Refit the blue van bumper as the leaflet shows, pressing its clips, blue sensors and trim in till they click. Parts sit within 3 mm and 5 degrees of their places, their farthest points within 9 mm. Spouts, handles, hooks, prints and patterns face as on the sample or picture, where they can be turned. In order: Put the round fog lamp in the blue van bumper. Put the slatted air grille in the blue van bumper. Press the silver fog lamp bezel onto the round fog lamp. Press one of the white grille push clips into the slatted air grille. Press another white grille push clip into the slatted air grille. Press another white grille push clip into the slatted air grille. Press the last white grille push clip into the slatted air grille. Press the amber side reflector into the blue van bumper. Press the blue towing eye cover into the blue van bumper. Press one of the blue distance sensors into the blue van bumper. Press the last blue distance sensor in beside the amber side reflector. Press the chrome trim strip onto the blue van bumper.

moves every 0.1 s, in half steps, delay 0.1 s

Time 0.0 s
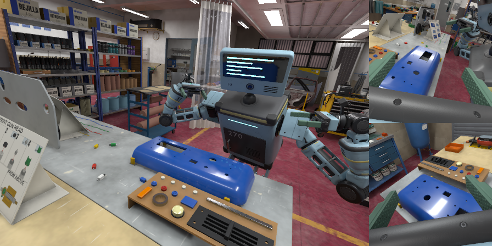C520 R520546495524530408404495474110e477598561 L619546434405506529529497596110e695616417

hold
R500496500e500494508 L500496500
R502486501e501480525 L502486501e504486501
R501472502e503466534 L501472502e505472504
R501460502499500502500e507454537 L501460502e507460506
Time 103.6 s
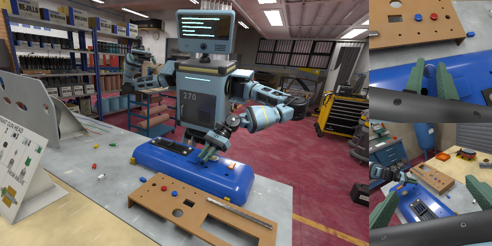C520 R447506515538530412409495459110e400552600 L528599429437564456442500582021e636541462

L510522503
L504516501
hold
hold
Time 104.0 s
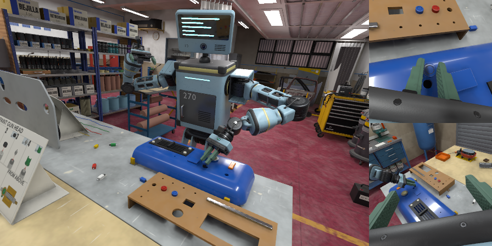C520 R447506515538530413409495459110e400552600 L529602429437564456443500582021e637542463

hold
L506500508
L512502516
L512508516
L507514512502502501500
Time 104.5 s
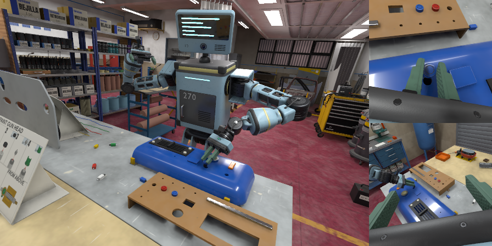C520 R447506515538530412409495459110e400552600 L530602431437564456442500582021e638542464

L503520505
L502524501
L500526500
L500522500
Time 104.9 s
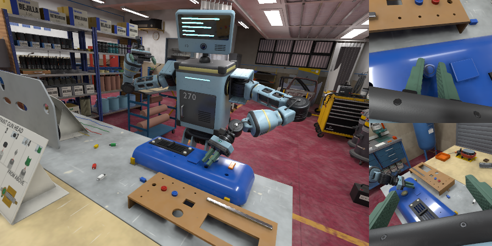C520 R447506515538530412409495459110e400552600 L531606432437564457443499582021e639544464

L500514500
hold
hold
L502518501504500495500
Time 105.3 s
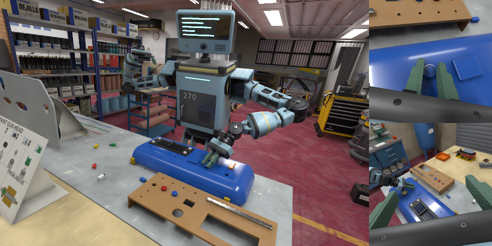C520 R447506515538530412409495459110e400552600 L531608432436564457443499582021e639545464

L503528503504500493500
L505538504506498491500
L507546504509498490500
L507546504
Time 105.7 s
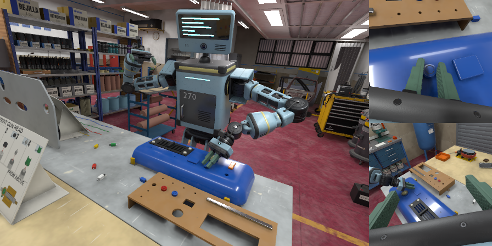C520 R447506516538530412409495459110e400552600 L531608432437564456443500582021e638545464

L507544504
L505534504508500494500
L502522501505500497500
L502514501502498499500
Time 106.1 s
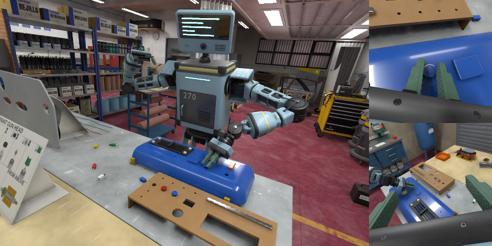C520 R447507515538530413409495459110e400552600 L531608432437564457443500582021e638545464

L500508500
L500506500
L500506500502500499500
hold
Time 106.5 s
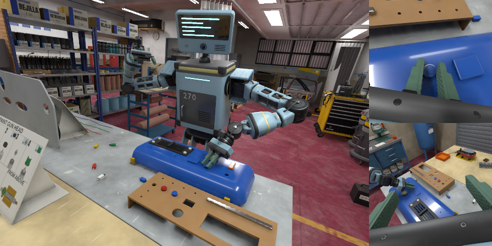C520 R447506515538530412409495459110e400552600 L531608432437565456443500582021e638545464

hold
L500504500502500501500
L498500499
L498498499
L498496499
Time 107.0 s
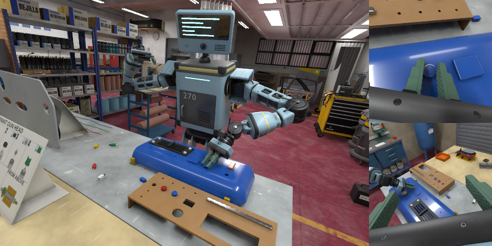C520 R447506515538530412409495459110e400552600 L531608432437565457443500582021e638545464

L498496499499500502500
hold
hold
L499498498500500500516
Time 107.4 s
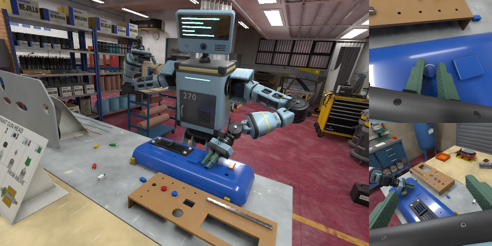C520 R447506515538530412409495459110e400552600 L531608432437565457443500582021e638545464

L499500498
hold
hold
hold
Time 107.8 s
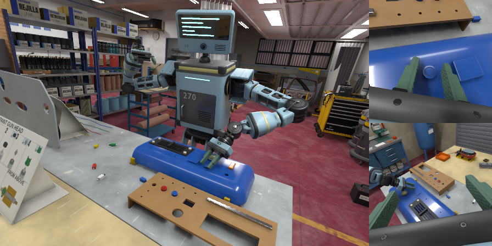C520 R447506515538530412409495459110e400552600 L531608432437565457443500582037e638545464

hold
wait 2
L500490500
L499474498500500500503
L488458484500498500500
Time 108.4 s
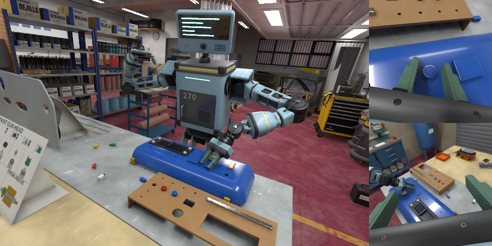C520 R447506515538530412409495459110e400552600 L531608432437565457443500582037e638544464

L473452470500496500503
L454472448499492502500
L441502428499486502500e430508460
L433518420498484501500
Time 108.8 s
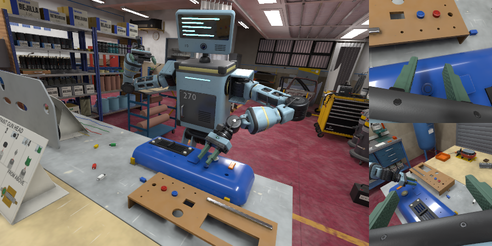C520 R447506515538530412409495459110e400552600 L524600423439564454439499579042e629543458

L433516418498486501505
L435518420498486501500
L435516420497484503500
L439518427499486502500
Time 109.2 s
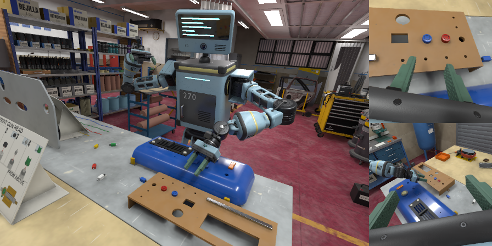C520 R447506515538530412409495459110e400552600 L510603406444563446431500572047e611547451

L445516435499488502500
L461510452498490501500
L477508471498494501503
L492504485
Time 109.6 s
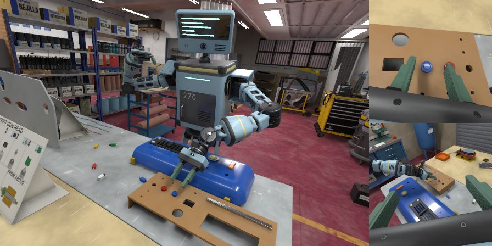C520 R447506515538530412409495459110e400552600 L500606394447562442425499567047e600549449

hold
hold
hold
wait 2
L498510499500498500495
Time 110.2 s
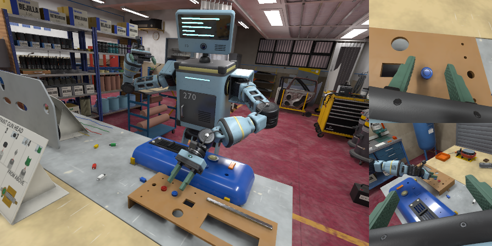C520 R447506515538530412409495459110e400552600 L499606392448561441425499566050e598550449

L497518497500498500489
L497526497
L497528495500500500497
L499528498
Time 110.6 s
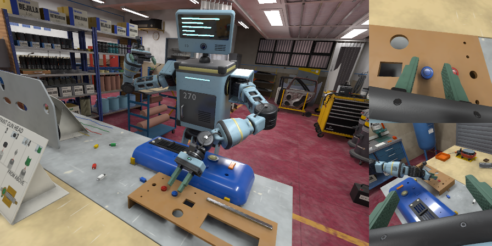C520 R447506515538530412409495459110e400552600 L498610392448562441424499565036e596553450

L501518498
L500510500
hold
hold
